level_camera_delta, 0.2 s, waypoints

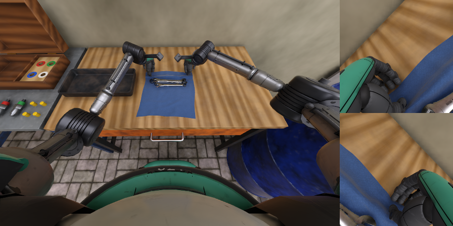R 104 472 529, 0 100 0, -17 0 99, 9, tips 16 41 120, 20 63 123, 4 66 124, -12 66 122, -28 68 109. L -111 470 529, 1 100 -1, -16 -1 -99, 25, tips 16 -30 123, 21 -70 125, 4 -70 124, -13 -67 122, -28 -70 109. Base. Head 0 54. Camera 1284, 0 88 48, 100 0 0

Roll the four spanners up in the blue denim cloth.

R500505499501500499519t499485505i501506503m500502502r500502500l500502500 L500505498500500500479t501484495i500512497m500505499r500502500l500501500 B500500500
